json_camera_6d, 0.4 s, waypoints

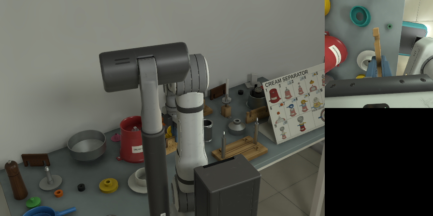R 52 113 1455, 5 86 52, 56 40 -72, 10. Base. Camera 1065, -6 -85 -52
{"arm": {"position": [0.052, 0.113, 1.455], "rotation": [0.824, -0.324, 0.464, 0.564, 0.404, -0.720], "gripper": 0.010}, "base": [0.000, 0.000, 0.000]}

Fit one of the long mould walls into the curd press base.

{"arm": {"position": [0.190, 0.054, 1.486], "rotation": [0.846, -0.318, 0.427, 0.530, 0.414, -0.740], "gripper": 0.000}, "base": [0.000, 0.000, 0.000]}
